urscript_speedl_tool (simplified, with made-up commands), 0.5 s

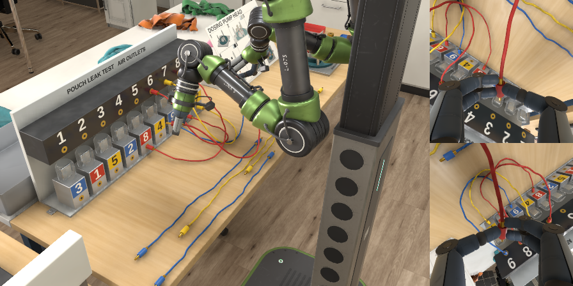R 53 733 1391, -55 84 5, -71 -43 -56, 4, tips 0 -9 125, 12 12 131, -12 13 131. L -126 733 1113, -23 92 32, -16 29 -94, 4, tips 0 9 125, 12 -11 131, -12 -13 131. Base. Camera 971, -1 58 81, 100 2 0

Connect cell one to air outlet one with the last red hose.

right: speedl(in_tool([0.035, 0.209, 0.076, -0.19, 0.26, -0.46]), a=5)
right: rq_move(255)
right: set_thumb([0.000, 0.000, 0.000])
right: set_index([0.000, 0.000, 0.000])
right: set_middle([0.000, 0.000, 0.000])
left: speedl(in_tool([-0.056, -0.005, -0.001, 0.21, 0.20, 0.52]), a=5)
left: rq_move(255)
left: set_thumb([0.000, 0.000, 0.000])
left: set_index([0.000, 0.000, 0.000])
left: set_middle([0.000, 0.000, 0.000])
set_base([0.000, 0.000, 0.000])
